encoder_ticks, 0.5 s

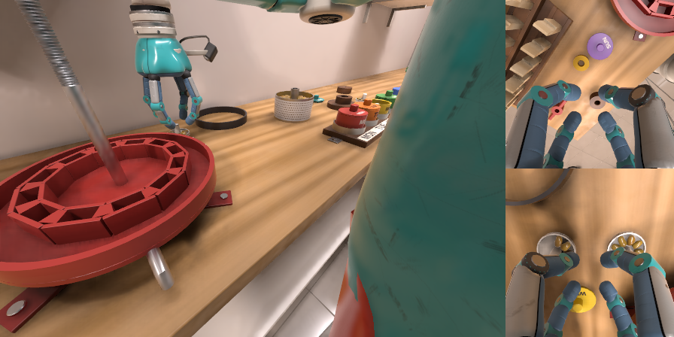R joints 65 60 -58 106 85 -93 -61, 453 -262 53, -1 0 -100, -47 88 1, 34, tips 0 -23 123, 23 0 123, 0 24 123, -23 0 123. L joints 100 44 -70 108 -74 93 -23, 382 83 190, 0 0 -100, -33 -94 0, 30, tips 0 21 123, 21 0 123, 0 -22 123, -22 0 123. Torso joints 421. Base. Head -54 34. Camera 130 -71 171, 49 -66 -56, -80 -59 0
2791,2728,1392,3251,3010,985,1360,34,0,-23,123,23,0,123,0,24,123,-23,0,123,3187,2547,1250,3280,1210,3101,1789,30,0,21,123,21,0,123,0,-22,123,-22,0,123,421,0,0,2048,1438,2439

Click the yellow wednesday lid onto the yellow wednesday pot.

2852,2566,1359,3103,2970,978,1375,34,0,-22,123,23,0,123,0,24,123,-24,0,123,3187,2546,1250,3280,1210,3101,1790,29,0,20,123,21,0,123,0,-23,123,-22,0,123,421,0,0,2048,1438,2439
